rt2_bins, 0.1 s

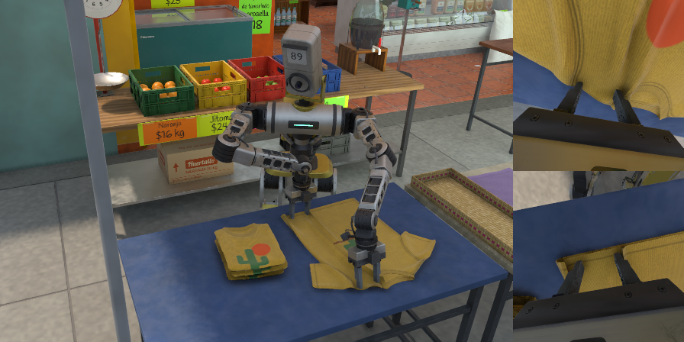R 291 2 16, 0 0 -100, -51 86 0, 56. L 659 218 17, 23 13 -96, -51 86 0, 56. Base. Camera 1924 -64 1091, -87 -6 -48, -7 100 2

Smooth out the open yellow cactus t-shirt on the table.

0 128 128 134 128 128 128 133 128 128 134 128 128 128 132 128 128 128
